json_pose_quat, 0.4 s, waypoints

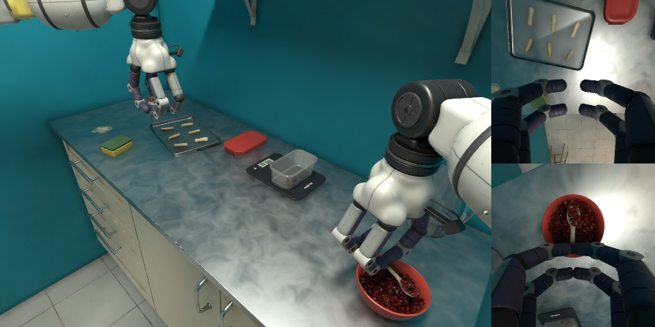R 724 -295 72, 0 1 -100, -94 34 0, 0, tips 29 -14 210, 29 12 210, -29 11 210, -29 -11 210. L 713 443 169, 0 0 -100, -6 -100 0, 25, tips 29 26 211, 29 -25 210, -29 -25 210, -29 25 210. Camera 223 -358 577, 63 54 -55, 66 -75 3
{"right": {"position": [0.724, -0.295, 0.072], "rotation": [0.002, -0.572, 0.820, 0.002], "gripper": 0.000, "thumb": [0.029, -0.014, 0.210], "index": [0.029, 0.012, 0.210], "middle": [-0.029, 0.011, 0.210], "ring": [-0.029, -0.011, 0.210]}, "left": {"position": [0.713, 0.443, 0.169], "rotation": [0.001, 0.999, -0.032, 0.001], "gripper": 0.025, "thumb": [0.029, 0.026, 0.211], "index": [0.029, -0.025, 0.210], "middle": [-0.029, -0.025, 0.210], "ring": [-0.029, 0.025, 0.210]}}

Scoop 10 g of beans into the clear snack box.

{"right": {"position": [0.726, -0.291, 0.086], "rotation": [0.077, -0.570, 0.816, 0.055], "thumb": [0.029, -0.012, 0.209], "index": [0.029, 0.009, 0.209], "middle": [-0.029, 0.007, 0.208], "ring": [-0.029, -0.007, 0.208]}, "left": {"thumb": [0.029, 0.025, 0.211], "middle": [-0.029, -0.026, 0.210], "ring": [-0.029, 0.026, 0.210]}}
